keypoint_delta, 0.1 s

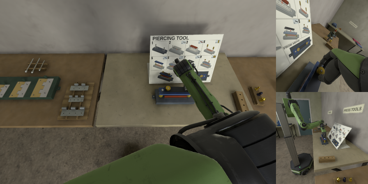R 304 643 413, -2 100 0, 100 2 7, 18, tips 10 29 124, 25 62 125, 6 63 125, -10 43 56. Base. Camera 762, 0 86 51, 100 0 0

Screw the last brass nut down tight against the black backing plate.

R500500501515501500485500498t507514496i498494498m500495498r500500500
